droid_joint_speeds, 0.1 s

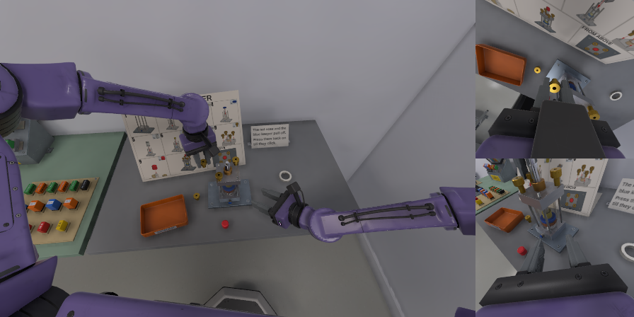R joints 103 45 37 129 -47 34 114, 431 -36 98, 51 74 -45, 83 -56 1, 44. L joints 130 24 35 99 -34 -66 95, 513 162 163, 0 0 -100, 54 -84 0, 22. Torso joints 821. Base. Head 6 51. Camera 125 7 681, 62 6 -78, 10 -99 0

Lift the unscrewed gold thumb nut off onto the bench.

[0.01, 0.02, -0.01, 0.02, -0.01, 0.00, -0.01, 0.53, -0.40, 0.30, 0.28, 0.00, -0.50, -0.12, -1.63, 1.00, -0.001, 0.000, 0.000, 0.00, 0.00, 0.00]
